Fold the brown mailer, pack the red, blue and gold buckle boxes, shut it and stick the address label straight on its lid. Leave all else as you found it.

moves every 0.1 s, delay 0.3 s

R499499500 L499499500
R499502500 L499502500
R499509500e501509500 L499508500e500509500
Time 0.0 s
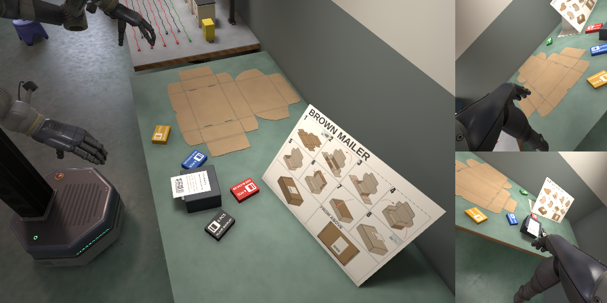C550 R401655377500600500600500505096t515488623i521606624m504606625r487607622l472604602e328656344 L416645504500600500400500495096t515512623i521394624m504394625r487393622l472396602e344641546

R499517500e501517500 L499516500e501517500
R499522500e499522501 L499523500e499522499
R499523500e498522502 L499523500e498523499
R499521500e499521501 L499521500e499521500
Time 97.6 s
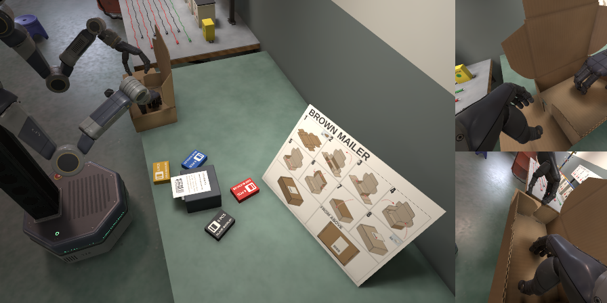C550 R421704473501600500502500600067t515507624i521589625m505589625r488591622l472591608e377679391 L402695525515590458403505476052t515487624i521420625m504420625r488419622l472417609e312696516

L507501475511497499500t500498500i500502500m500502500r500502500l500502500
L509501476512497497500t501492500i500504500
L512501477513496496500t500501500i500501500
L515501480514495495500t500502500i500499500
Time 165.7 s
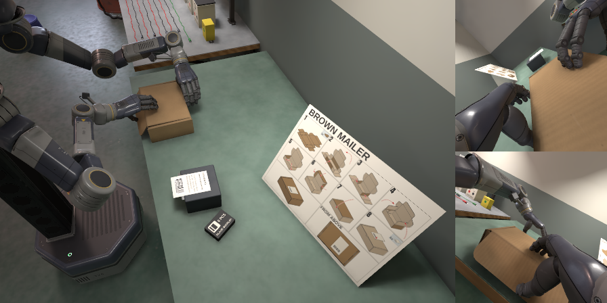C550 R420692462534584541574449544079t516500624i521592626m504597625r487594622l472594607e413663356 L459695482512594468466535588079t515500624i521406625m504406625r487406621l472405607e375671510

R494490499492503511500t499489498i500508499m500506500r500508500l500508496
R493486499493502509500i500502500m500503500r500504500l500503498
R493481499495499506500t500496499i500504499e510489513 Lt500499500
R493478500497496503500t500501501e510486508
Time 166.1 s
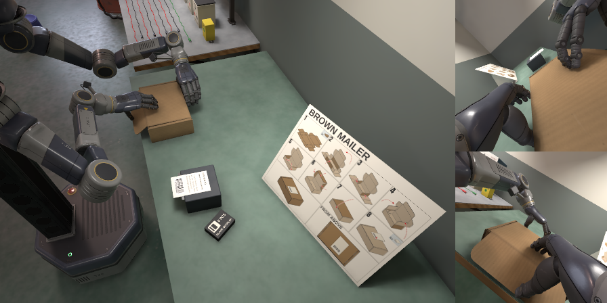C550 R418689461520594529583468545091t515494624i521600626m504601625r487601622l472600605e416663364 L460695482512594468466535588079t516500625i521406625m504406625r487406621l472405607e375671510

R495486500
R498495500
R499499500500499500500 Lt499500500
hold
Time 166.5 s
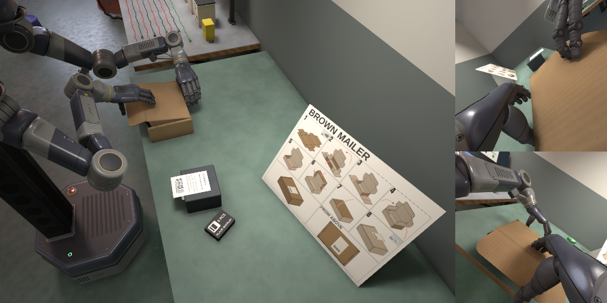C550 R415682461512597523585478549096t515488623i521604625m504604626r487604622l472602603e420659368 L460695482512594468466535587078t516500625i521406625m504406625r487406621l472405607e375671510

hold
hold
hold
hold
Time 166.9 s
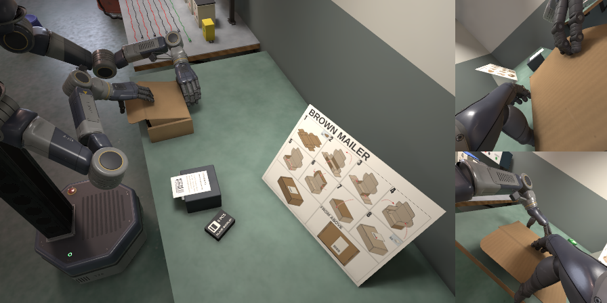C550 R415681461512597523584478549096t515490623i521603625m504604626r487604622l472602603e420659368 L460695482512594468466535587078t515500625i521406625m504406625r487406621l472405607e375671510

R500500500
hold
R499500500
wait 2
R505497501502500497500
R510495502503499494500
R513497502503499493500
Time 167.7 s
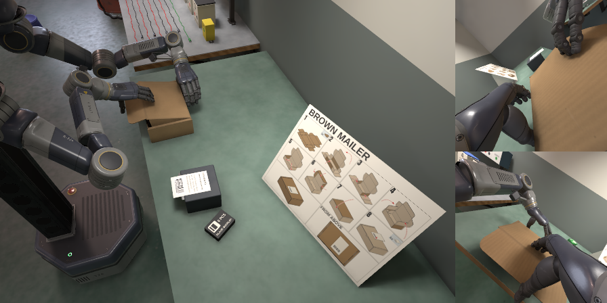C550 R415681461512597523584478549096t515490623i521603625m504604626r487604622l472602603e420659368 L460695482512594468466535587078t515500625i521406625m504406625r487406621l472405607e375672510

R515499503504500494500t500503501
R515499504504500494500t500506502
R516499505504500494500m500501500r500498500l500499501e499498494 Lt501501500
R516500505503501495500t499511504i500498501m500499500r500495500l500497502e500497495
